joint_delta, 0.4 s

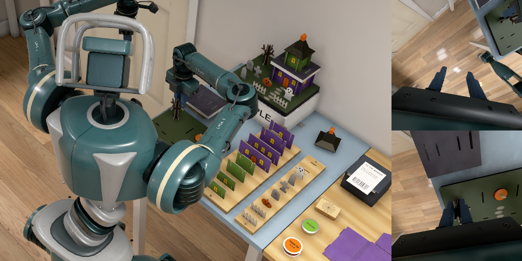R joints 96 -3 -102 70 -80 81 -100, 471 82 65, 0 0 -100, -14 -99 0, 16. L joints 96 57 -77 94 95 -108 -16, 470 314 198, 0 -1 -100, -82 -57 1, 48. Torso joints 328. Base. Camera -681 -666 1320, 61 36 -71, 58 -81 9

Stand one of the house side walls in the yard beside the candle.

R557513531502541548539500 B500500500
